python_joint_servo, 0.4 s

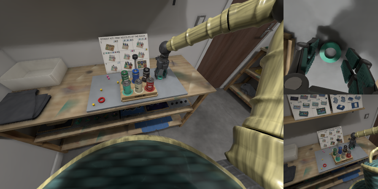R joints 130 27 33 100 -55 -54 33, 770 -187 865, 1 0 -100, 18 -98 0, 62. Torso joints 534. Camera 128 -4 1378, 65 -2 -76, -4 -100 0
arm.servo_j([2.261, 0.472, 0.575, 1.747, -0.959, -0.946, 0.578])
arm.gripper.move(0.062)
torso.move(0.534)

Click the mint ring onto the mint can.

arm.servo_j([2.257, 0.470, 0.572, 1.748, -0.962, -0.937, 0.580])
arm.gripper.move(0.032)
